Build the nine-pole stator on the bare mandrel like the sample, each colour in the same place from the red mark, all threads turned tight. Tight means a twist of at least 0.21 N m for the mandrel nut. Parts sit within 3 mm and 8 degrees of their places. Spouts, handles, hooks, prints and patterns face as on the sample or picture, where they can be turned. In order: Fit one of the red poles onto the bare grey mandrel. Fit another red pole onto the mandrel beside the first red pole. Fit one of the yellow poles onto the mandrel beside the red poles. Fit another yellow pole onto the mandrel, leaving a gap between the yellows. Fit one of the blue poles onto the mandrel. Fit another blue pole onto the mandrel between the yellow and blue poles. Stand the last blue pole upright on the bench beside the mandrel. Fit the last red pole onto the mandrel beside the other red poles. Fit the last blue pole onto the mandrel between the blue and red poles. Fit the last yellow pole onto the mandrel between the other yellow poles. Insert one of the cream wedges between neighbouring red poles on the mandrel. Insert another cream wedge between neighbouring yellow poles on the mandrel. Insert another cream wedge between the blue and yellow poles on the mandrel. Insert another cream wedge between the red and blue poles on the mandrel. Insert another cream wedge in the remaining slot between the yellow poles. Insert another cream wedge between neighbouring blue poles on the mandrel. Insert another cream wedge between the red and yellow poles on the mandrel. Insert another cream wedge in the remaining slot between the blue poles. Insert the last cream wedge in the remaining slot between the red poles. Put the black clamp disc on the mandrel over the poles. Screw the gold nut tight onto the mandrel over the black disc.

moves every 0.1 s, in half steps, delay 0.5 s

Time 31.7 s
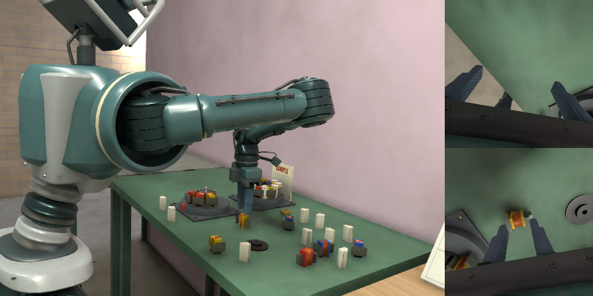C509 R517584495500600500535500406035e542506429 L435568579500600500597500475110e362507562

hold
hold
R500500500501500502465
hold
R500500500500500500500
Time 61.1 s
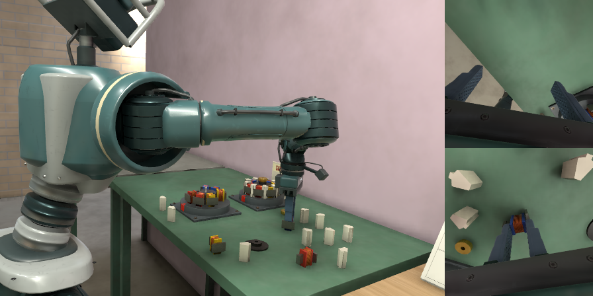C509 R549589496500600500465500406023e544515424 L435568579500600500597500475110e362507562

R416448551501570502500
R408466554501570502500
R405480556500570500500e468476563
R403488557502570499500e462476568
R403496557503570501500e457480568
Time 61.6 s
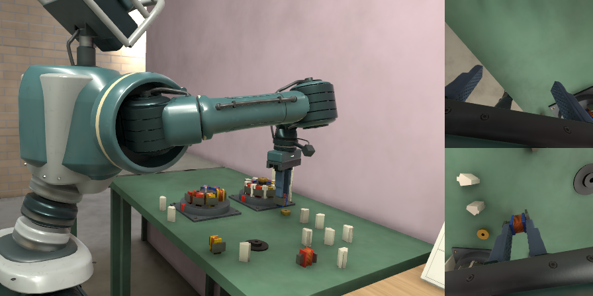C509 R541571501500600500431500428023e543506426 L435568579500600500597500475110e362508562

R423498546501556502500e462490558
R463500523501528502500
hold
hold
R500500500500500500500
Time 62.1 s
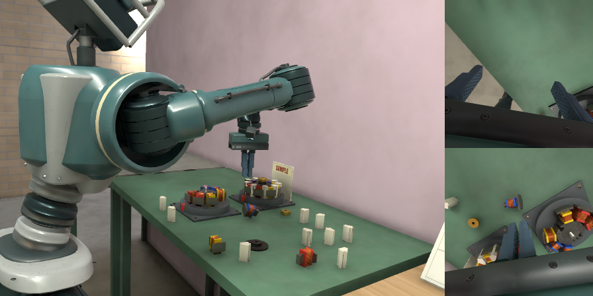C509 R516564516500600500401500485000e535499442 L435568579500600500597500475110e362507562

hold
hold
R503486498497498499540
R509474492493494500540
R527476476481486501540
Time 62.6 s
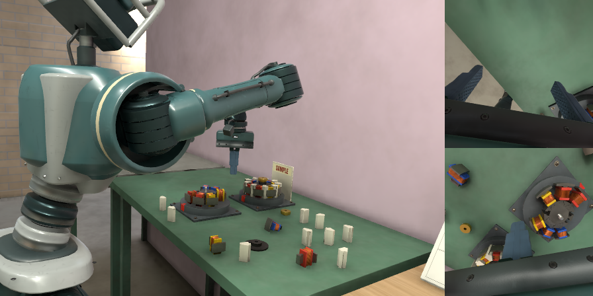C509 R508564520500600500400500504000e530497449 L435568579500600500597500475110e362507562

R548488460470480499540
R557498453466476497540
R556506451465474495536
R556518454464474493500
R554530458465474492500
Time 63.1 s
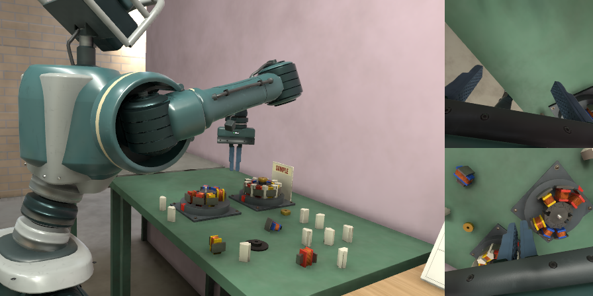C509 R510561519500600496400500501011e530496450 L435568579500600500597500475110e362507562

R545542464467474491500
R535552470468474488500
R527558479466474487500
R521560485468476486500
R513560491473478485500
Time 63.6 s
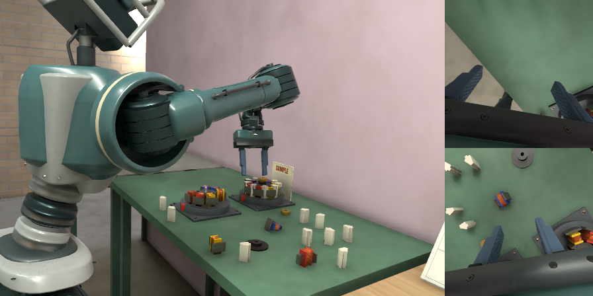C509 R525563507508593465403500477056e529498452 L435568579500600500597500475110e362507562

R509558496479480488500
R504548499487488492500
R502534499
R500516500
hold
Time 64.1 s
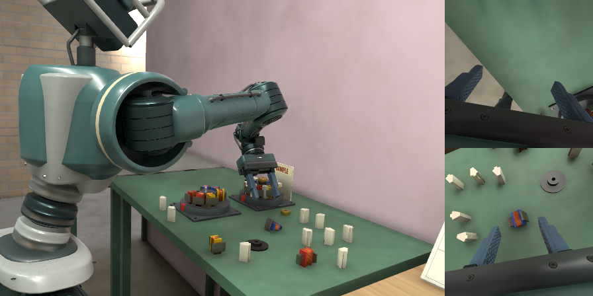C509 R533578500528577443411499455061e524508460 L435568579500600500597500475110e362507562

hold
R500500500
hold
R504508495
R510520486
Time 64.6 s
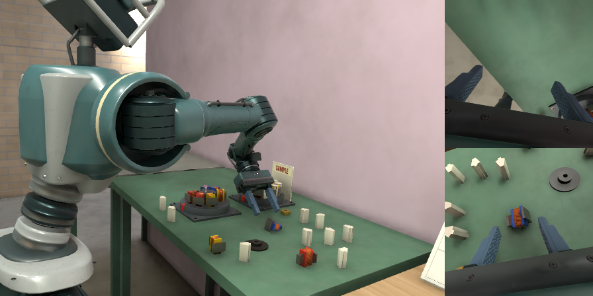C509 R534587500536570439414500449061e519516466 L435568579500600500597500475110e362507562

R516528477
R517530476
R514528478
R510520483500502500500
R506510491
hold
R500502500
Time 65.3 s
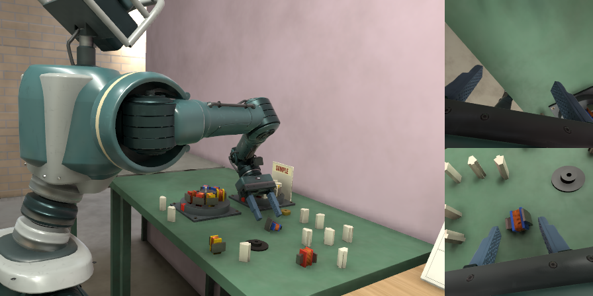C509 R536591497536571439414500449061e521517464 L435568579500600500597500475110e362507562

R500500500500500500460
R500500500500500500460
R500500500500500500460
R500500500500500500460
R500500500500500500490
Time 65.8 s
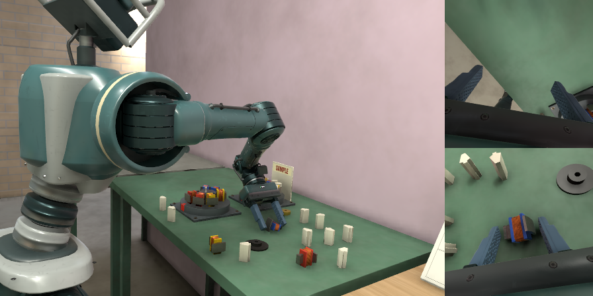C509 R538595493536571439414500449061e523519462 L435568579500600500597500475110e362507562

R500500500500500500490
R500500500500500500490
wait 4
R500486500
R500468500
R500446500
R498432501503500501500
R498430504514500510500
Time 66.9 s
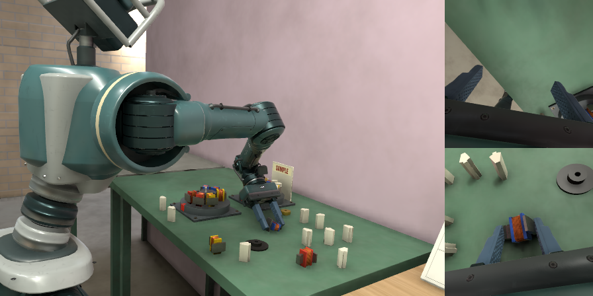C509 R538595493536571439414500449047e523519462 L435568579500600500597500475110e362507562

R496436505527500518500e532434448
R496442505539500524500e542436424
R495444506547500529500e549456410
R495444506551502531500e549470398
R498446504551500531500e542480393
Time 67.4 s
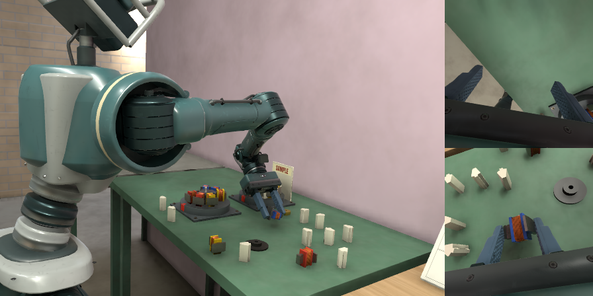C509 R538585493536571440414500449047e525512460 L435568579500600500597500475110e362507562

R503454493548500530500e538496386
R509470484548500530500e533514380
R507508485551500531500e528538386
R503542491549500529500
R499558498549500529500
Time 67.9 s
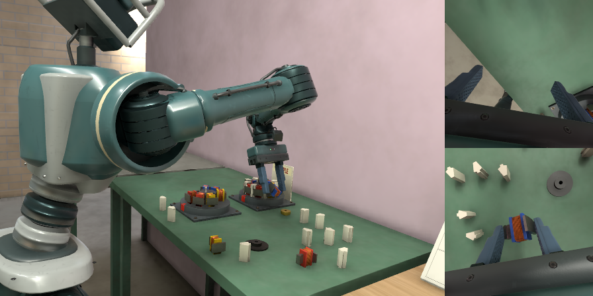C509 R537568495517594472414500449047e537498438 L435568579500600500597500475110e362507562

R496558505551498531500
R495558506551498531500
R496558508547500529500
R499558506536502521500
R499558503524502513500
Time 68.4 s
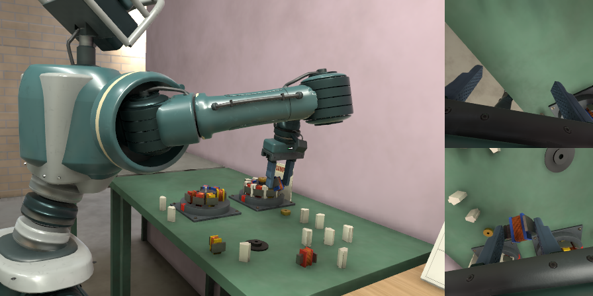C509 R538566492489598519414500449047e545505407 L435567579500600500597500475110e361507562

R498546501
R497532499
R498514501500498500500
hold
hold
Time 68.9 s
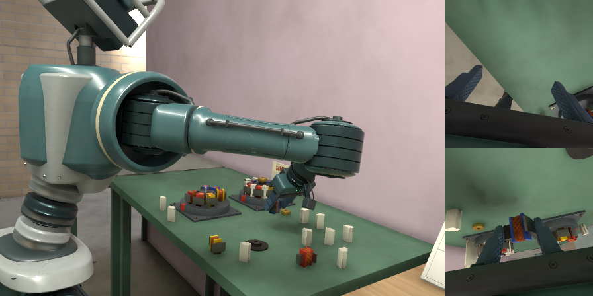C509 R537581494466574557414500449047e544524391 L435568579500600500597500475110e361507562

hold
hold
hold
hold
hold
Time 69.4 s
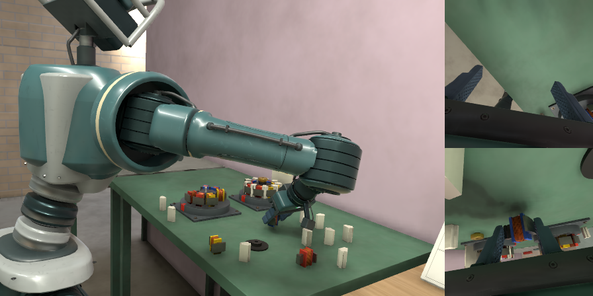C509 R537589494464571561414500449047e543528390 L435568579500600500597500475110e362507562

R500506500
R500514500
R500518500
R500518500
R500514500
R500510500499500498514
R500508500499500498500
R500506500
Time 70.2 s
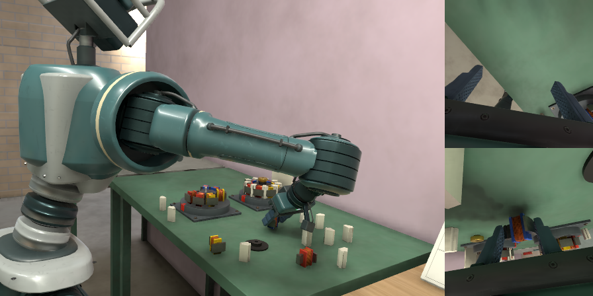C509 R537591495464571561414500449047e543529391 L435568579500600500597500475110e362507562

hold
hold
hold
R504492492
R509482484
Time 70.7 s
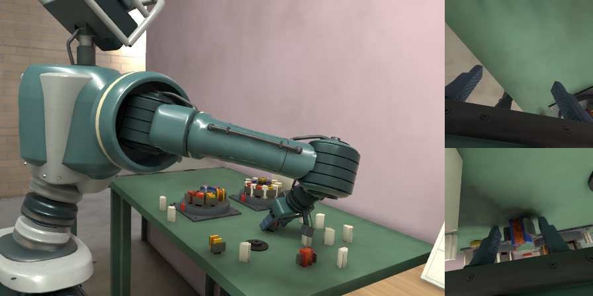C509 R537594495464571560414500449061e543530392 L435568579500600500597500475110e362507562

R512468479
R512456479e498474477
R510448483
R506448491
R502468496
R503488501
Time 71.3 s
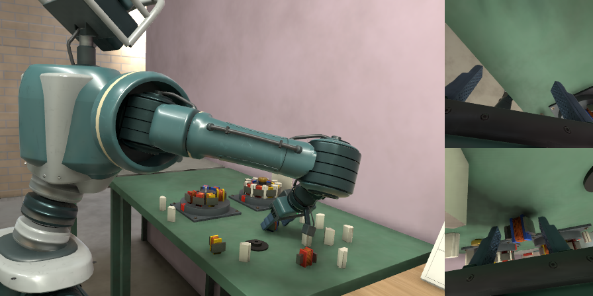C509 R538592493464571560414500449061e543530390 L435568579500600500597500475110e362507562

hold
hold
R500488500501500502474
R498474501500500500500
R495470503488494494500
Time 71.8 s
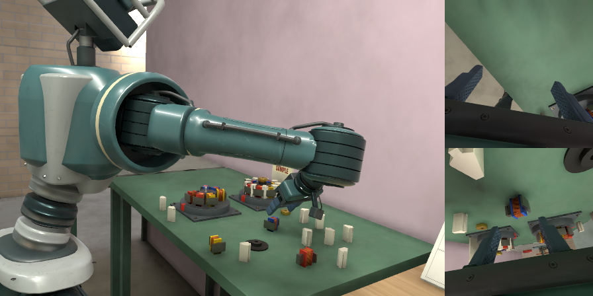C509 R540580489464571560414501449061e543524385 L435568579500600500597500475110e362507562

R491476508475488485500
R489488515468486478500
R486500519465484473500
R486512519462482470500
R490522514461480469500e504466590
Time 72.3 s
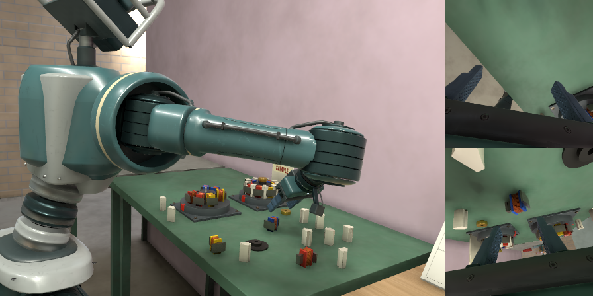C509 R540577489464571561414500449051e543523385 L435568579500600500597500475110e362507562

R495530506463480467500e498466584
R503534501466482468500e494478575
R505532497473486472500
R505528497481488479500
R503516498489494488500
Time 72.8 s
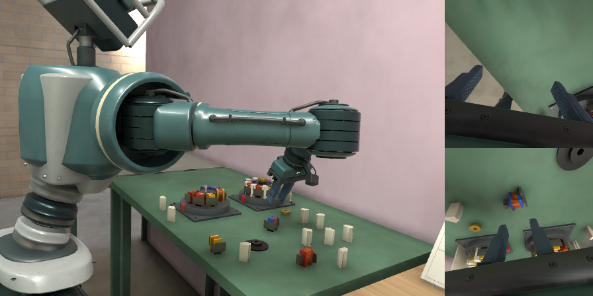C509 R537575493475591532422500437035e546515401 L435568579500600500597500475110e362507562

R500506500
hold
hold
R499510498
R498520497
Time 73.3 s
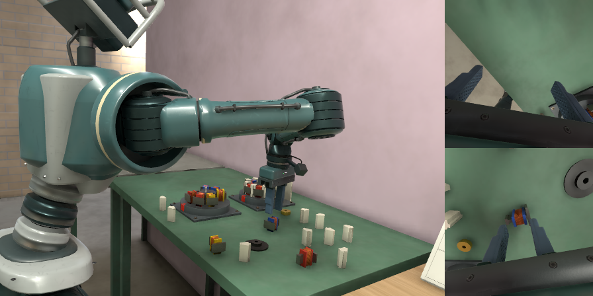C509 R537584493498600502433500426035e544510420 L435568579500600500597500475110e362508562

R498522497
R499516498
R498508501
hold
hold
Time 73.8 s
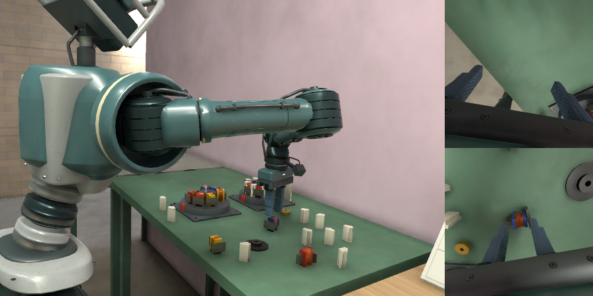C509 R537585493500600500433500425035e544511421 L435568579500600500597500475110e362508562

R500500500500500500465
hold
hold
hold
hold
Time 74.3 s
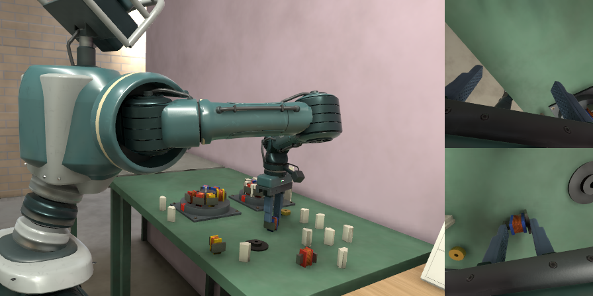C509 R537589493500600500433500425035e544512421 L435568579500600500597500475110e361508562

hold
R500484500500506500500
R498462501500514500500
R490438510500528500500
R478422518500544500500
R455418536500556500500e486452532
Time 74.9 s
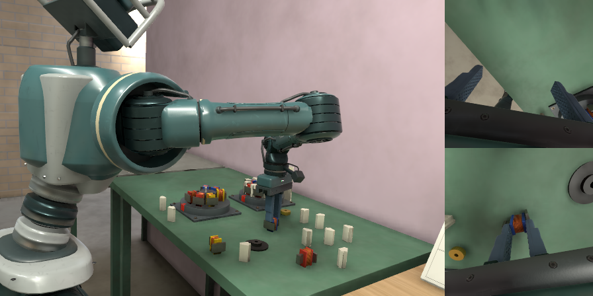C509 R537589493500600500433500425023e544512421 L435568579500600500597500475110e362508562

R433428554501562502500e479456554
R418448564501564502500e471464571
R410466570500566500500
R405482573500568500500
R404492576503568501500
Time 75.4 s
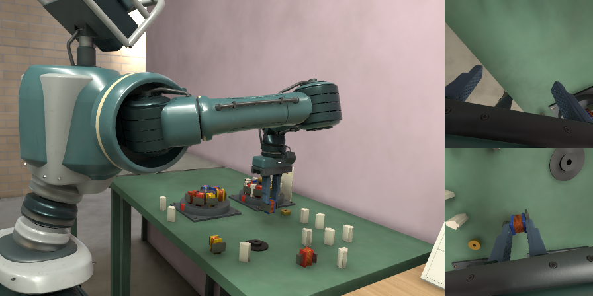C509 R533575496500600500416500446023e544507422 L435568579500600500597500475110e362508562

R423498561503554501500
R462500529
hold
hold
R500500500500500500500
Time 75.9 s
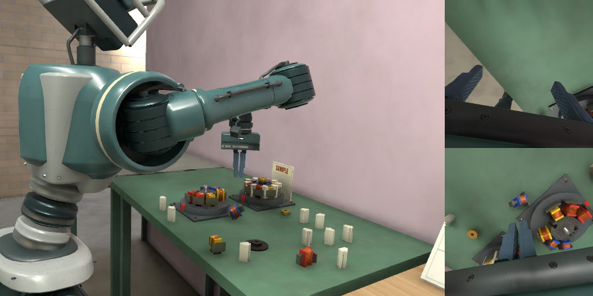C509 R510564514500600500400500504000e535498442 L435568579500600500597500475110e362507563

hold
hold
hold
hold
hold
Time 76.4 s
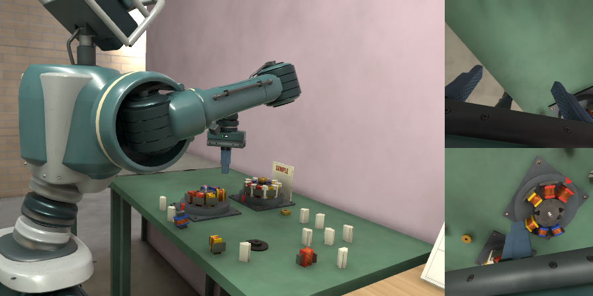C509 R502564520500600500402500522000e529497451 L435568579500600500597500475110e362507562

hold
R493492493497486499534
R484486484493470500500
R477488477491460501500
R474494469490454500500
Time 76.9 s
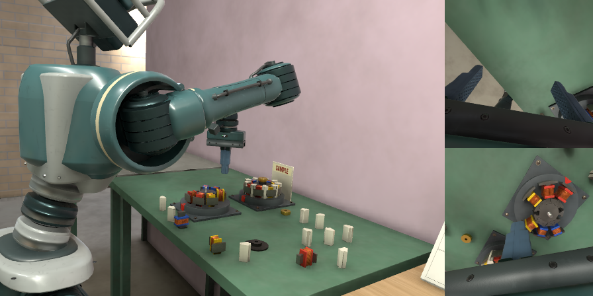C509 R502564520500600500402500522000e529497451 L435568579500600500597500475110e362507562

R473498468490450500500
R473498468489450498500
R473500468489450498500
R472500471491450497500
R472500471489450495500
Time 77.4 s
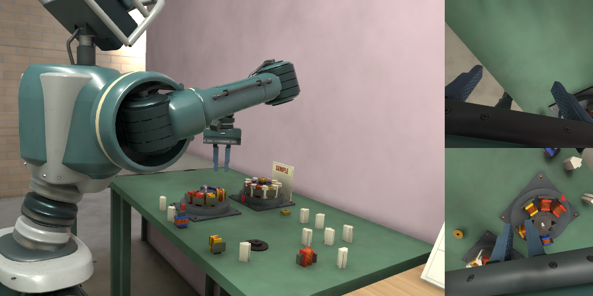C509 R498562516500600495400500498025e529496451 L435568579500600500597500475110e362507562

R473502472489450495500
R475504471491452494500
R475506471493452493500
R475506471492450491500
R475508471492450491500
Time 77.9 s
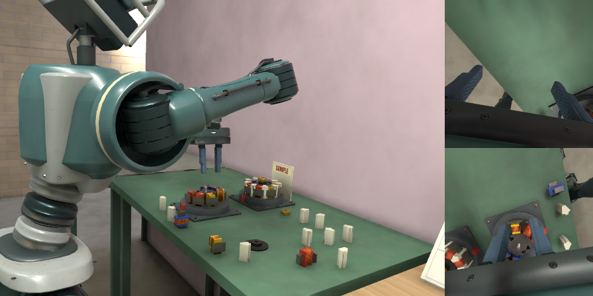C509 R491561507507599488412500452034e528496452 L435568579500600500597500475110e362507562

R477512474494452492500e489488508
R477516474496452491500
R477518477496450491500
R478520479496450491500
R480524482498450490500
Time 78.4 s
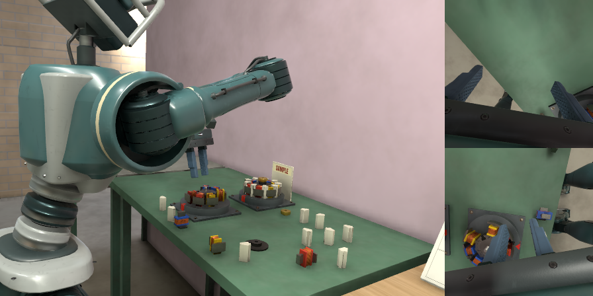C509 R484563499521597486444500417034e525494455 L435568579500600500597500475110e362507562

R484528484500450490500
R486532487500452490500
R487534492500452490500
R489536495502450492500
R493538497503450491500
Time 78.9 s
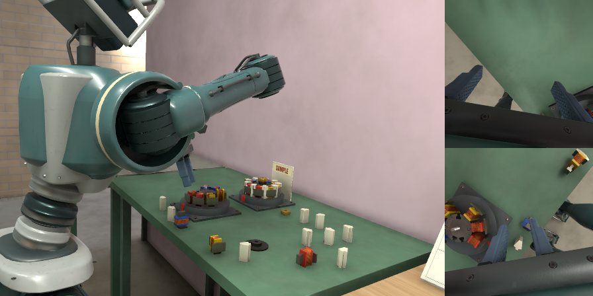C509 R478567493534594496489500401034e521493458 L435568579500600500597500475110e362507562

R496540501503458491500
R497540502503466493500
R498536501501480497500
R500528500
R501516502
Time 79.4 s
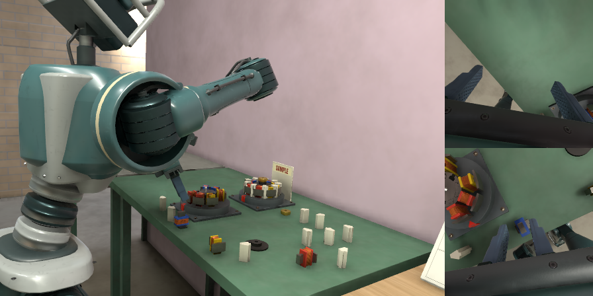C509 R475577490540590515536500407034e518494462 L435568579500600500597500475110e362507562

R500506500
hold
hold
R501510497
R499520496
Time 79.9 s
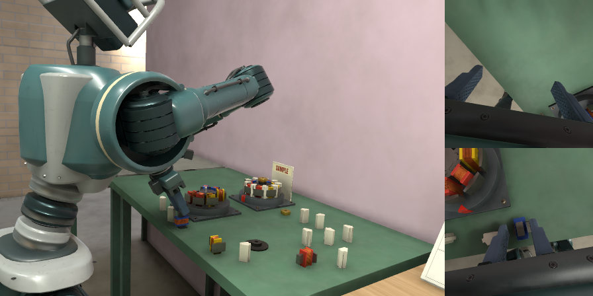C509 R474586491540588525554499416034e516499465 L435568579500600500597500475110e362507562

R498526497503500501500
R498524497
R499520498500500500500
R500516500
R500510500
hold
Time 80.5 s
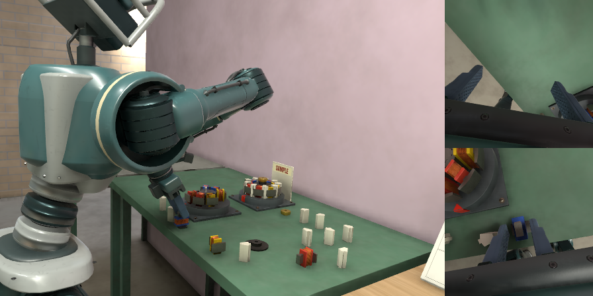C509 R474589490540588525554499416034e516501466 L435568579500600500597500475110e362507562

hold
R500500500500500500466
hold
hold
hold
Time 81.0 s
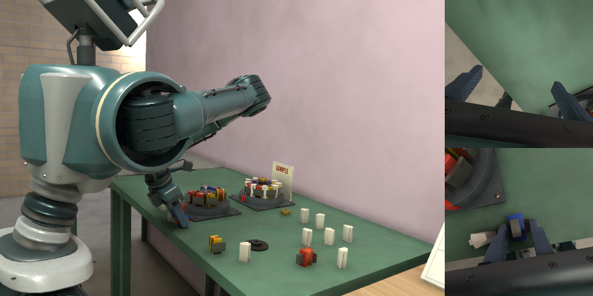C509 R474594490539588526554500416034e515504468 L435568579500600500597500475110e362507562

hold
hold
hold
hold
R500484500
R500466500
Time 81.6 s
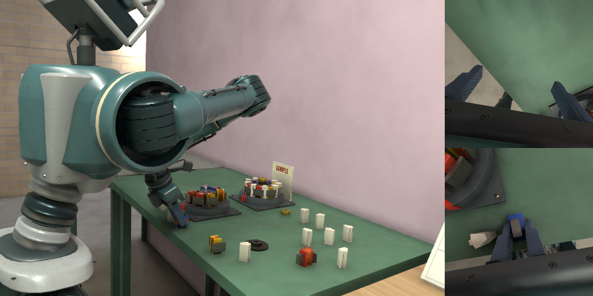C509 R474594490539588526554500416019e515504468 L435568579500600500597500475110e362507562

R499452498498502504500
R498448497492506510500
R499450498488510521500
R501454497483512529500
R503458498483514531500
R509460499484514533500
R518466502484514533500
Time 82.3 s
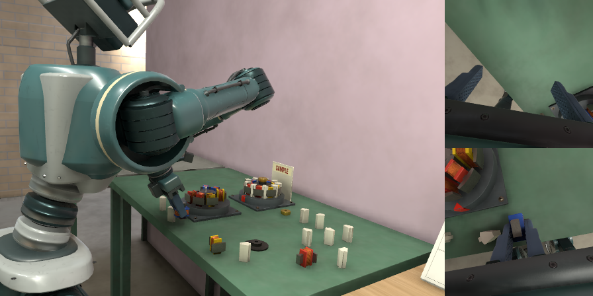C509 R474586490538590524553500415019e516500466 L435568579500600500597500475110e362507562

R527474503484516533500
R531484503487516534500
R535492505488514535500
R538498505488514535500
R538498505490514534500
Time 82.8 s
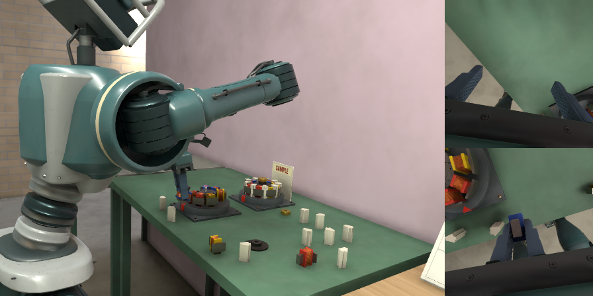C509 R475574489513599506543500410019e529497451 L435568579500600500597500475110e362507562

R536498507491514533500
R536498507490514534500
R536500507491514536500
R536500507492516535500
R535506508494516533500
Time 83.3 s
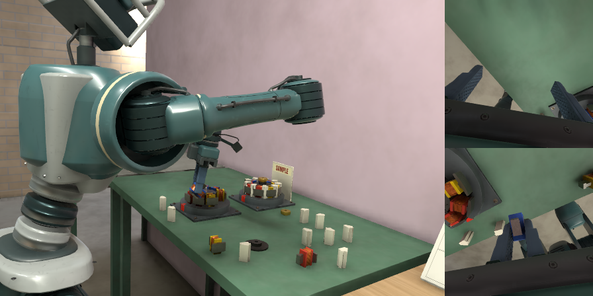C509 R484571490479598494529500404019e539505436 L435568579500600500597500475110e361507562

R532514507495514535500e505534482
R525524507496514537500e501542484 Le500500500
R519530506498514536500
R509536503498514536500
R504540502498514536500
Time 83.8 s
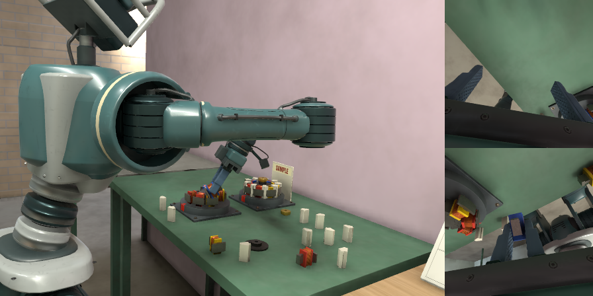C509 R494570492447585492516500401019e544516426 L435568579500600500597500475110e361507562

R499540503500512532500
R498542501501510526500
R498538501500506514500
R498530501
R498516501
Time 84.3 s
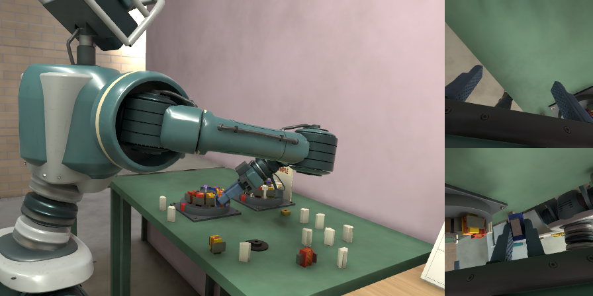C509 R499578494421561498502500400019e544529422 L435568579500600500597500475110e362507562

hold
hold
R500498500498500501500
hold
R500500500
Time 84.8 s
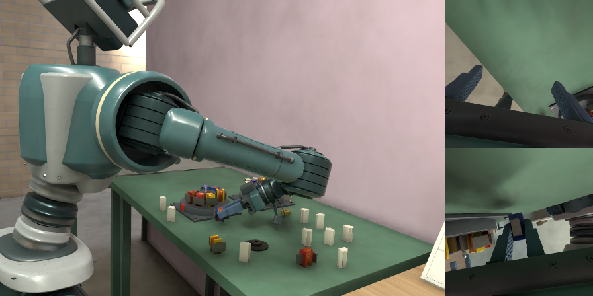C509 R499587495412548504496500400019e541539421 L435568579500600500597500475110e362507562

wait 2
R500506500502500499500
R500514500502500496500
R502518499501500494500
R502516499499500496500
R500514500
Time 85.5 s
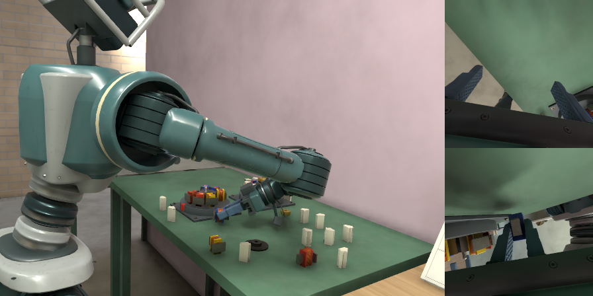C509 R499587495412547503496500400019e541540421 L435568579500600500597500475110e362507562

R500510500500500500516
R500508500
hold
hold
hold
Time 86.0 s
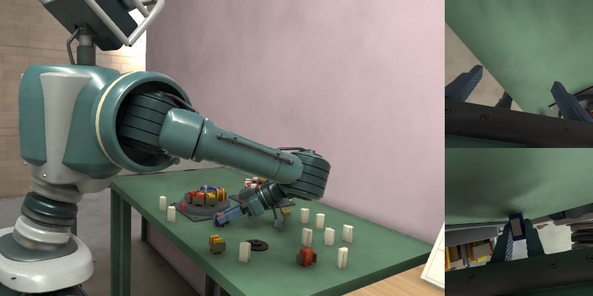C509 R499591495414550504496500400019e541541421 L435568579500600500597500475110e362507562

hold
R500490500
R500478500
R501460502e508474494
R503444498501502497500
R519448482499510488500
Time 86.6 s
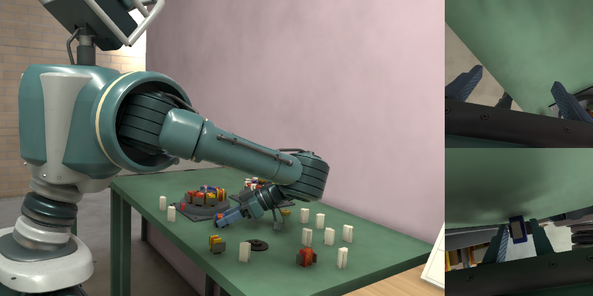C509 R499592495414550504496500400035e541541422 L435568579500600500597500475110e362507562

R538462464497520478500
R555482450496528469500
R562496442494532463500
R566502437491532462500
R566504434488532465500
